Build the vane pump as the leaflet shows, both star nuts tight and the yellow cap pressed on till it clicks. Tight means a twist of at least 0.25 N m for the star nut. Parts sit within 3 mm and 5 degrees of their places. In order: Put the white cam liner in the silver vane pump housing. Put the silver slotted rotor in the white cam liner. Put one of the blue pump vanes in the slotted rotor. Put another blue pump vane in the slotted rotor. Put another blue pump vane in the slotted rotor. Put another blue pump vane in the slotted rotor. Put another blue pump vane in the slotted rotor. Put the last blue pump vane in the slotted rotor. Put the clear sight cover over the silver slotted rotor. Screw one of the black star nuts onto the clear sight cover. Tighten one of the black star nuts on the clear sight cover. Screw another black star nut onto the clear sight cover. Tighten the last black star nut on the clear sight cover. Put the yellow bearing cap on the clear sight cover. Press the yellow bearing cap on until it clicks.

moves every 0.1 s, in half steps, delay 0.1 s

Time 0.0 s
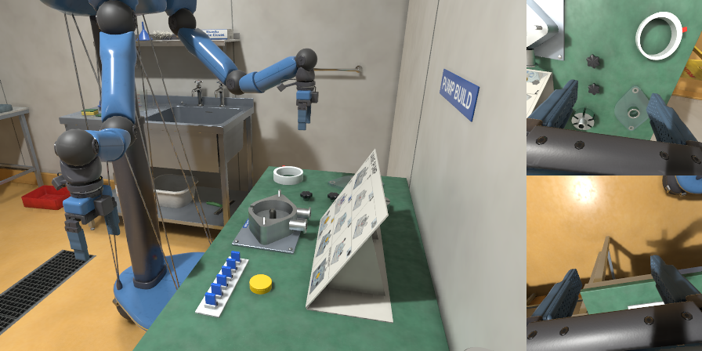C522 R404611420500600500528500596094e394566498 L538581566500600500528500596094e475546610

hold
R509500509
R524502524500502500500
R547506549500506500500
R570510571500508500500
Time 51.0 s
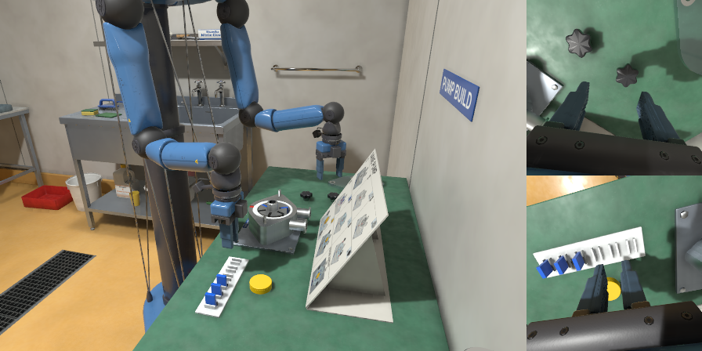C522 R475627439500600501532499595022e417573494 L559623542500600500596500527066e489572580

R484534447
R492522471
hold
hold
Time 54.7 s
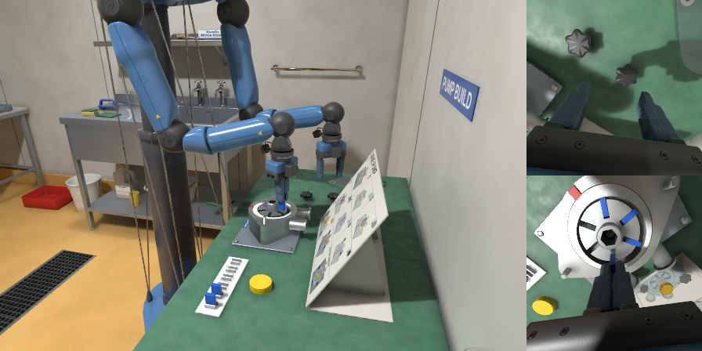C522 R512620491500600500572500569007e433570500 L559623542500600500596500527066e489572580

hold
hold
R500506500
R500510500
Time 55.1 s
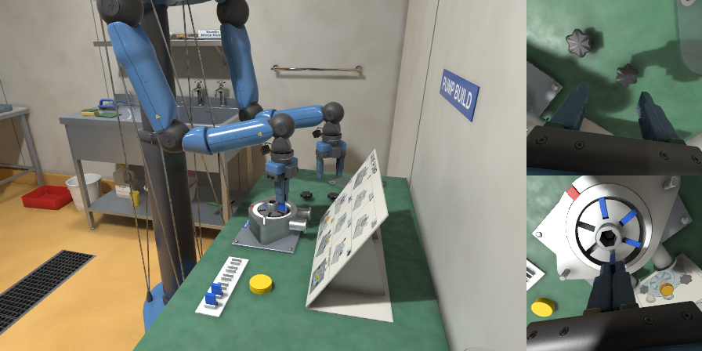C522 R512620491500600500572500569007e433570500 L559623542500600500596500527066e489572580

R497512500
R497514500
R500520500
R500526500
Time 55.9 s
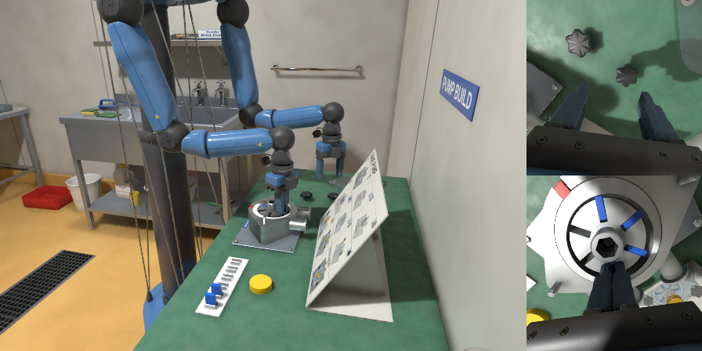C522 R512630491500600500572500569007e433570500 L559623542500600500596500527066e489572580

R500504500
hold
hold
R500498500500500500511
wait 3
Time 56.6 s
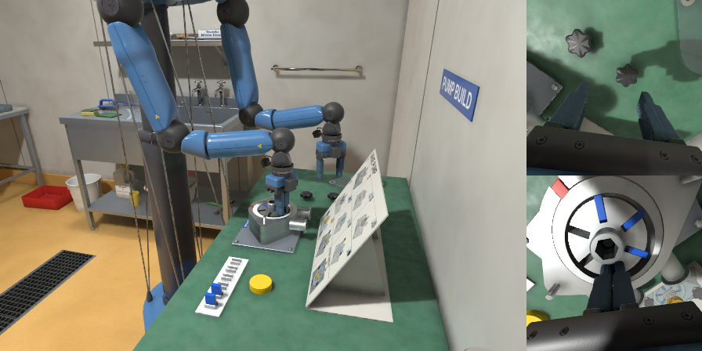C522 R512631491500600500572500569007e433570500 L559623542500600500596500527066e489572580

hold
hold
R500498500500500500504
R499484499
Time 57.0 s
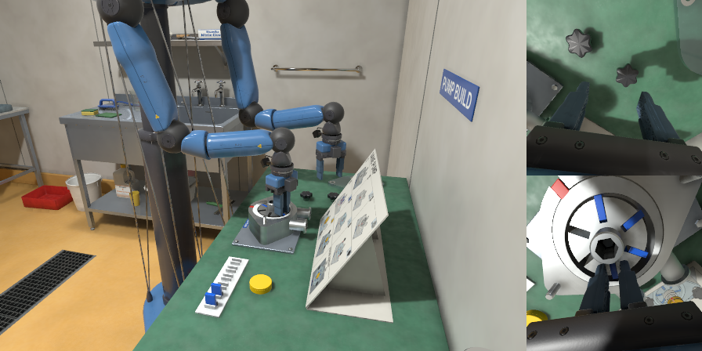C522 R512631491500600500572500569022e433570500 L559623542500600500596500527066e489572580

R495470493
R486466479500498500500
R477466460500496500500
R463472433500492500500
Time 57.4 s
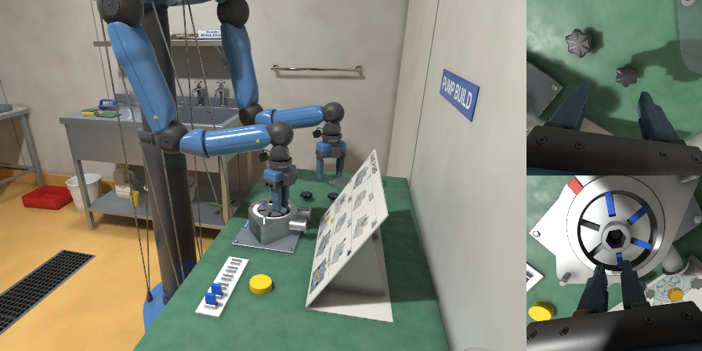C522 R510624487500600500572500570022e431570500 L559623542500600500596500527066e489572580

R450480410499486501500
R442492400499482501500
R439502398500478500500
R438510399500476500500
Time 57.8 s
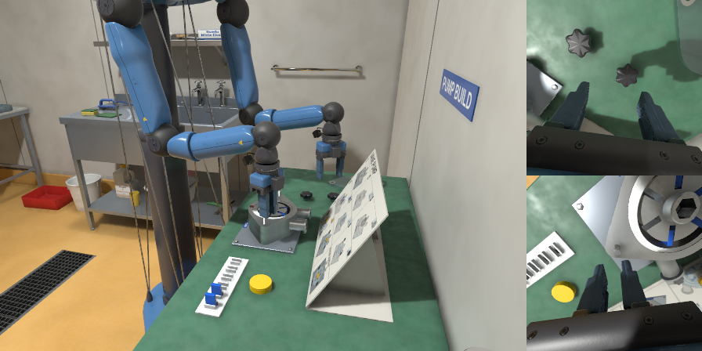C522 R497621465500600501561499579022e424572496 L559623542500600500596500527066e489572580

R438514399499474501500
R438520399499474501500
R438524399497474500500
R440526400497476500500
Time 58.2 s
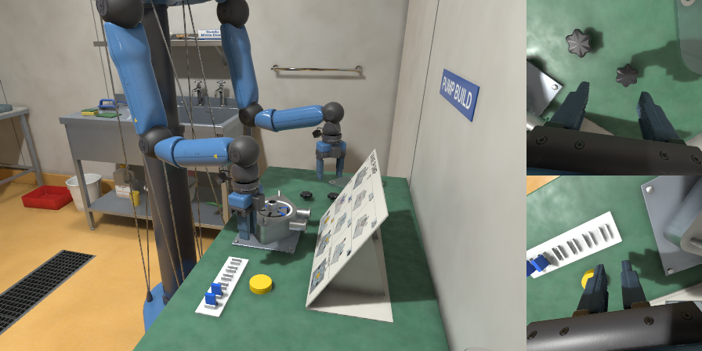C522 R485625445500600501547499588022e422572493 L559623542500600500596500527066e489572580

R440528400499478501500
R444528407499480501500
R451528417497484500500
R465526441497490500500
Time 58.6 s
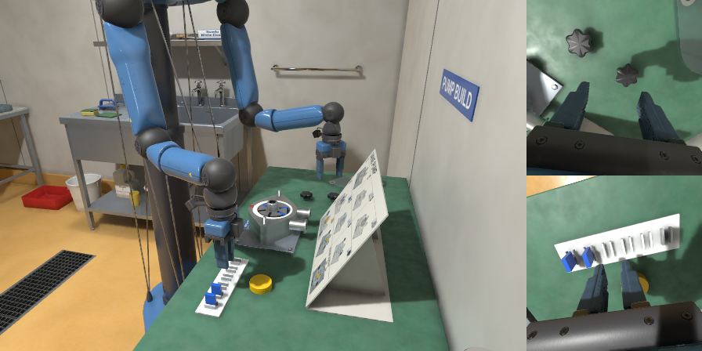C522 R472631425500600501532499595022e421571487 L559623542500600500596500527066e489572580

R479522464499494501500
R491512483
R498502496
hold
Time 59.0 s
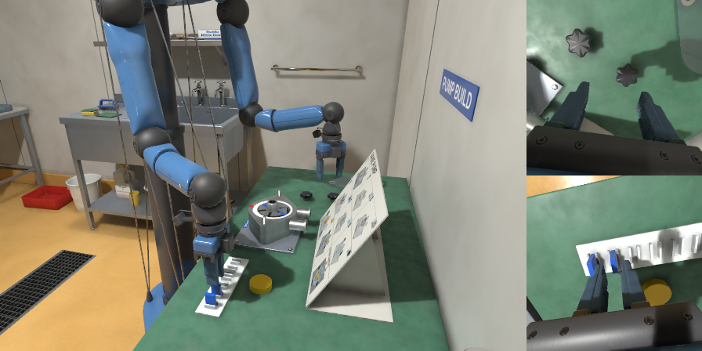C522 R468635418500600500528500596022e422570482 L559623542500600500596500527066e489572580

hold
R500508500
R500516500
R500518500
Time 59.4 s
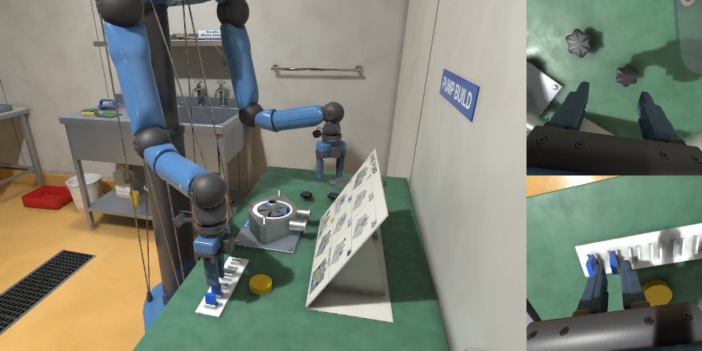C522 R468636418500600500528500596022e422570482 L559623542500600500596500527066e489572580

R500516500500500500478
R500512500
hold
hold
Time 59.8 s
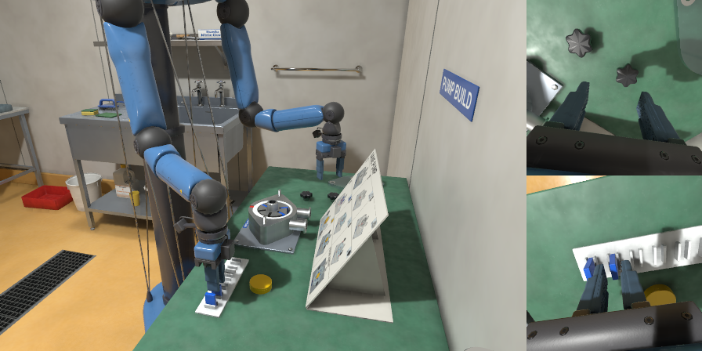C522 R468639418500600500528500596018e422570482 L559623542500600500596500527066e489572580

hold
hold
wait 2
R500480500
R500460500
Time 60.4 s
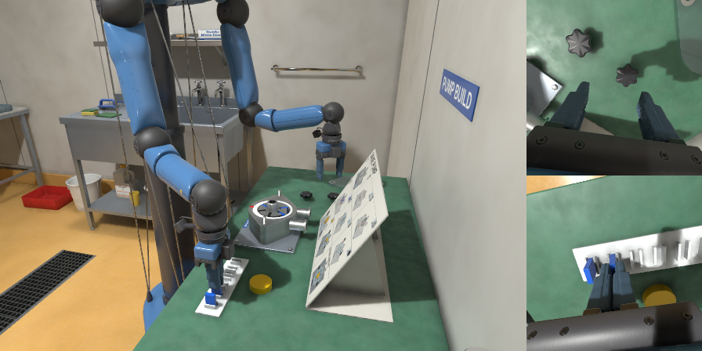C522 R468639418500600500528500596007e422570482 L559623542500600500596500527066e489572580

R500454503
R502454510500498500500
R511462529500496500500
R521472554500492500500
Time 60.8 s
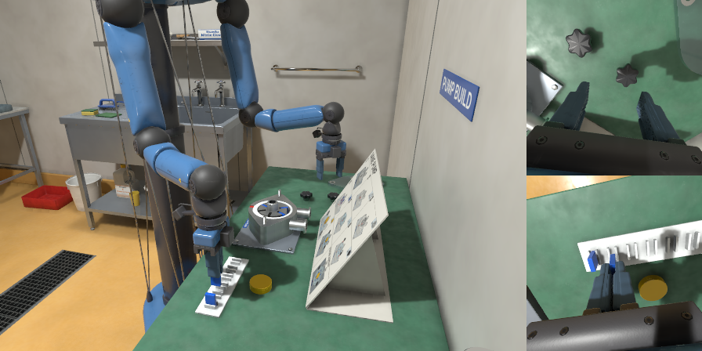C522 R469628419500600500527500596007e421571485 L559623542500600500596500527066e489572580

R532474587500486500500
R540474610500480500500
R543478621501476499500
R543482624503474500500
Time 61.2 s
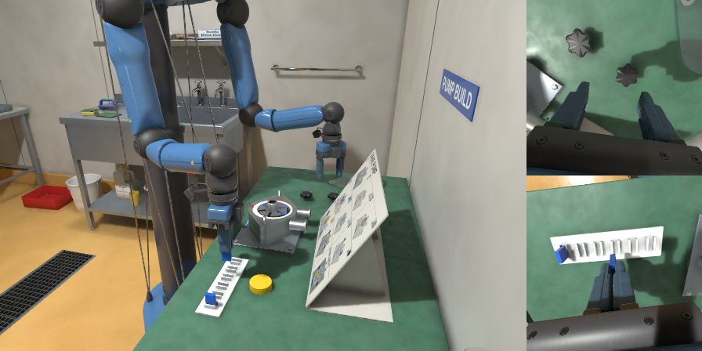C522 R475623436500600499518501598007e418572493 L559623542500600500596500527066e489572580

R543484624503472500500
R544486623501470499500
R546490624501472499500
R545494626503474500500
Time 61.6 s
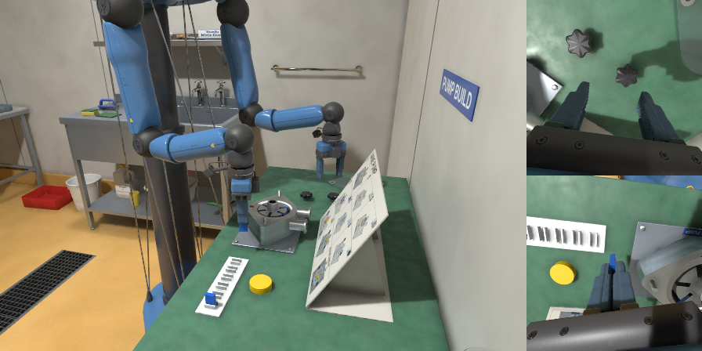C522 R485619464500600499496501600007e414573500 L559623542500600500596500527066e489572580

R543498619503478500500
R540502607501482499500
R529508578501488499500
R519512547501494501500
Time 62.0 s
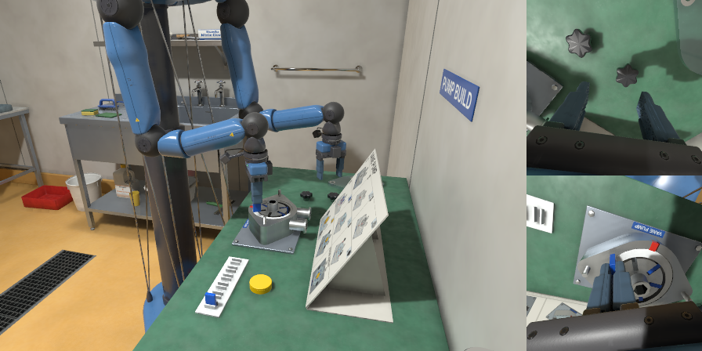C522 R494619490500600499480501598007e416573502 L559623542500600500596500527066e489572580

R509508519
R504502504501500499500
hold
R500500500
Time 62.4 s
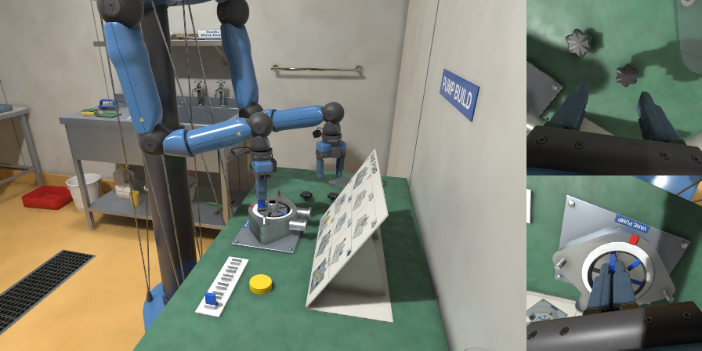C522 R496620496500600500477500597007e418573503 L559623542500600500596500527066e489572580

hold
R500504500
R500510500
R500512500
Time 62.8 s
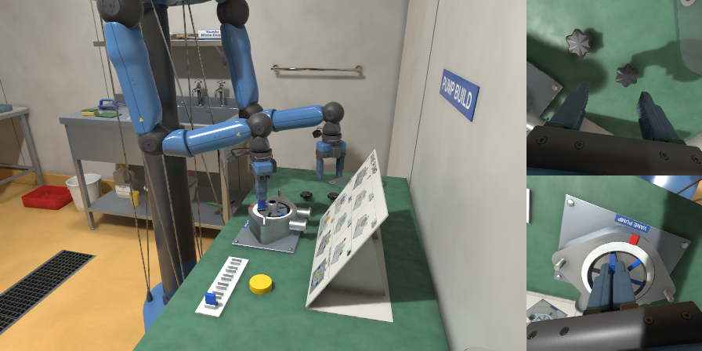C522 R496622496500600500477500597007e417573503 L559623542500600500596500527066e489572580

R500512500
R500520500
R499528501
R499530501
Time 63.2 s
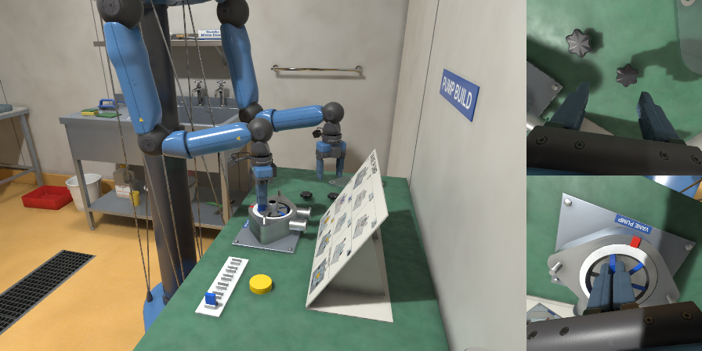C522 R496625496500600500477500597007e417573503 L559623542500600500596500527066e489572580

R500528500
R500518500
R500508500
R500502500
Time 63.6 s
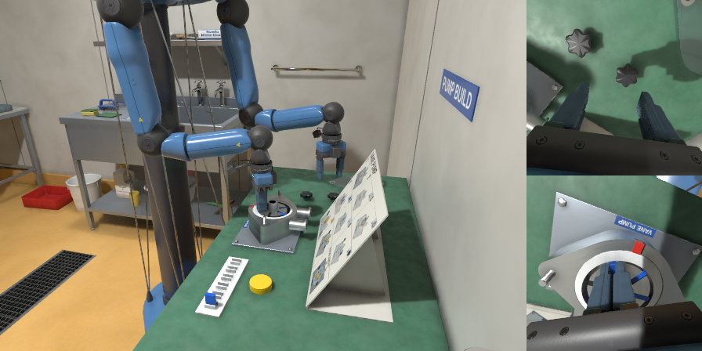C522 R496630496500600500477500597007e417573503 L559623542500600500596500527066e489572580

hold
hold
R500500500500500500511
hold
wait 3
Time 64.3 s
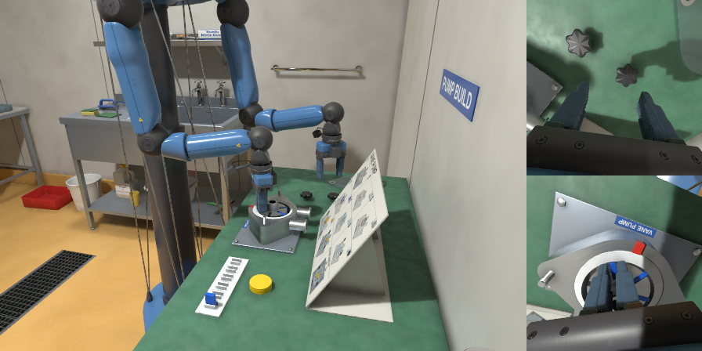C522 R497631496500600500477500597018e417573503 L559623542500600500596500527066e489572580

hold
R499494499500500500504
R497484497
R492480485
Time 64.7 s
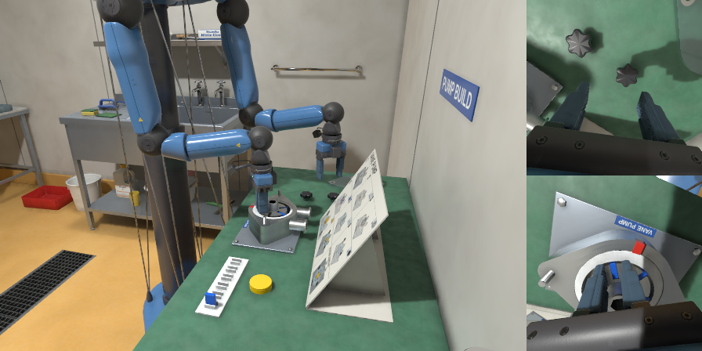C522 R496630496500600500477500597022e417573503 L559623542500600500596500527066e489572580

R483484465
R471488437500502500500
R461492410500508500500
R456496391499514501500
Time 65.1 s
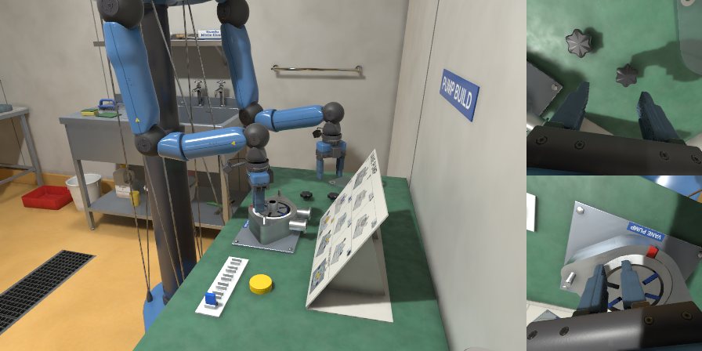C522 R493627488500600500478500597022e414573502 L559623542500600500596500527066e489572580

R456500383499520501500
R457502381500526500500
R459504380497528500500
R460506378497528500500
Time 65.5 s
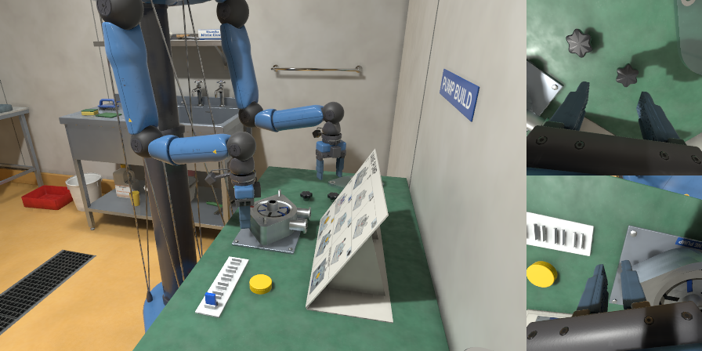C522 R483626463500600501492499600022e413573500 L559623542500600500596500527066e489572580

R461508380499528501500
R461512380499528501500
R463514378499528501500
R464514383499524501500
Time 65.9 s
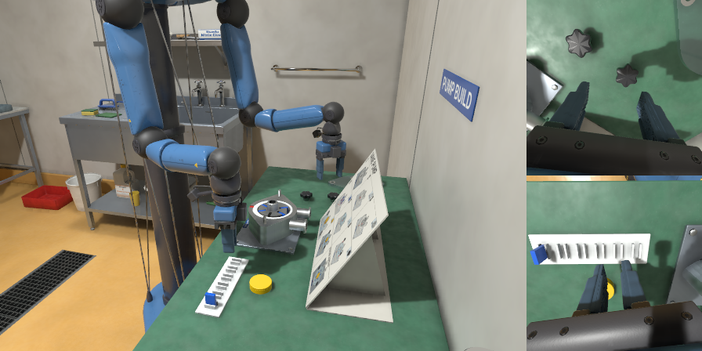C522 R475628437500600501514499599022e418572493 L559623542500600500596500527066e489572580

R466518390497518500500
R473520412497512500500
R482518443
R490514469
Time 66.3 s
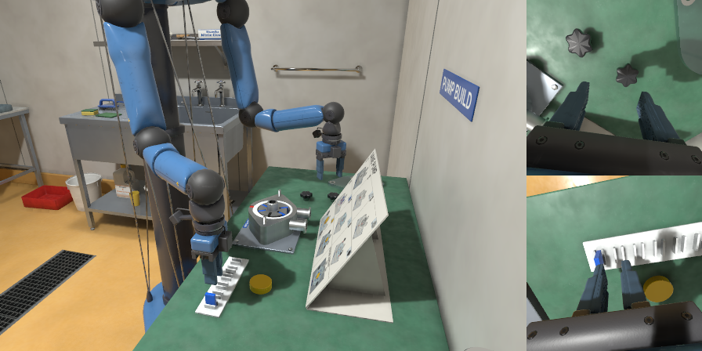C522 R467633414500600501527499596022e423569480 L559623542500600500596500527066e489572580

R497506489
hold
hold
hold
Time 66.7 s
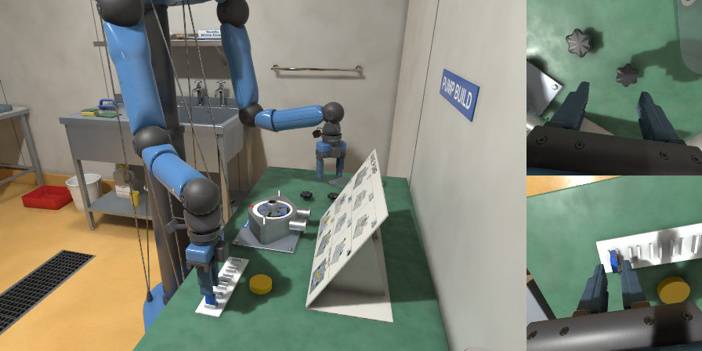C522 R466634410500600500528500596022e424568477 L559623542500600500596500527066e489572580

R500508500
R500516500
R500518500
R500516500500500500478
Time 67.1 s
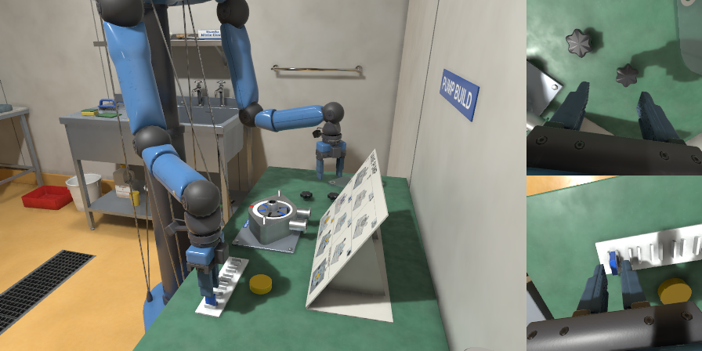C522 R466636410500600500528500596022e424568477 L559623542500600500596500527066e489572580

R500512500
hold
hold
hold
